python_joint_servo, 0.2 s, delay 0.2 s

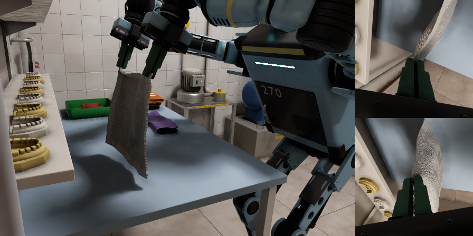R joints 132 32 -77 81 88 -83 -43, 653 -146 1053, 39 25 -88, -91 0 -41, 4. L joints 139 17 -86 74 -98 89 -33, 652 76 1054, 43 0 -90, -90 0 -43, 3. Torso joints 338. Base. Camera 885 659 1129, -45 -85 -28, -89 46 3
right.servo_j([2.310, 0.561, -1.345, 1.418, 1.531, -1.451, -0.747])
right.gripper.move(0.004)
left.servo_j([2.425, 0.290, -1.508, 1.297, -1.706, 1.557, -0.569])
left.gripper.move(0.003)
torso.move(0.338)
base.move(0.000, 0.000, 0.000)

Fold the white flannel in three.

right.servo_j([2.276, 0.608, -1.348, 1.517, 1.509, -1.430, -0.698])
right.gripper.move(0.007)
left.servo_j([2.402, 0.326, -1.518, 1.397, -1.725, 1.544, -0.503])
left.gripper.move(0.000)
